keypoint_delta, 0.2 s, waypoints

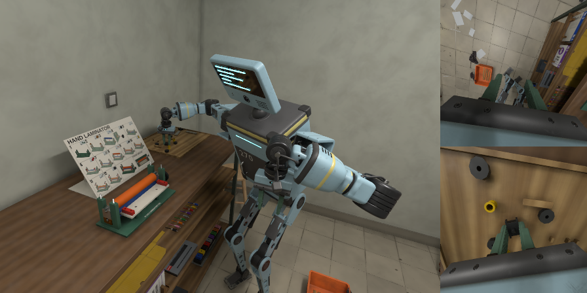R -327 692 1569, 0 100 1, -100 0 4, 23. L 186 498 655, 0 100 0, -93 0 37, 48. Base. Camera 719, 2 41 91, 100 -5 0

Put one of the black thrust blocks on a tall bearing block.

R498469494479500500524500499 L500500500496500501505500499 B500500500
